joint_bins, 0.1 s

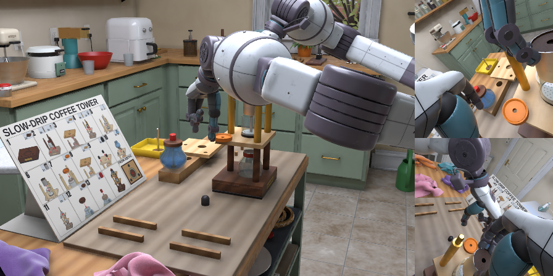R joints 143 22 -76 105 86 -78 45, 654 162 301, -2 0 -100, 74 67 -1, 40, tips 22 27 153, 34 88 155, 9 88 154. L joints -16 116 64 108 100 -56 12, 743 289 206, 0 -1 -100, -86 51 -1, 42, tips 22 -15 153, 21 -101 155, 9 -54 93. Torso joints 274. Base. Camera 158 1355 559, 45 -84 -30, -88 -47 0

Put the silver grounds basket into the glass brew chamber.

127 129 125 130 127 131 129 55 128 128 128 128 128 128 128 128 128 128 128 128 128 128 128 128 90 128 128 128 128 128 128 128 128 128 128 128 128 128
